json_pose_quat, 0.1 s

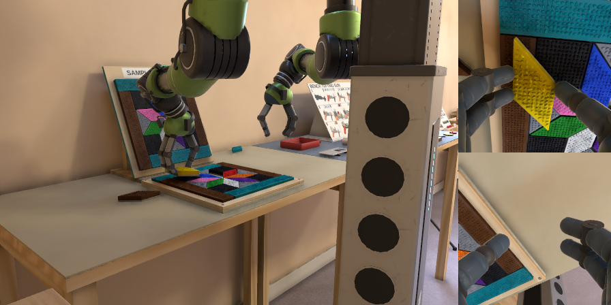R 291 -381 124, 1 1 -100, -64 -77 -1, 48, tips 0 -33 145, 12 32 147, -12 32 147. L 435 -70 56, 1 0 -100, -22 -97 -1, 37, tips 0 27 145, 12 -27 146, -12 -27 146. Base. Camera -226 751 303, 51 -84 -20, -85 -52 0
{"right": {"position": [0.291, -0.381, 0.124], "rotation": [0.007, -0.940, 0.341, -0.003], "gripper": 0.048, "thumb": [0.000, -0.033, 0.145], "index": [0.012, 0.032, 0.147], "middle": [-0.012, 0.032, 0.147]}, "left": {"position": [0.435, -0.070, 0.056], "rotation": [0.003, -0.994, 0.112, -0.003], "gripper": 0.037, "thumb": [0.000, 0.027, 0.145], "index": [0.012, -0.027, 0.146], "middle": [-0.012, -0.027, 0.146]}, "base": [0.000, 0.000, 0.000]}

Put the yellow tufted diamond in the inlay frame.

{"right": {"position": [0.274, -0.416, 0.123], "rotation": [0.003, -0.928, 0.374, -0.002]}, "left": {"position": [0.416, -0.146, 0.054], "rotation": [-0.002, -0.940, 0.341, -0.001], "gripper": 0.022, "thumb": [0.000, 0.017, 0.142], "index": [0.012, -0.019, 0.145], "middle": [-0.012, -0.019, 0.145]}}
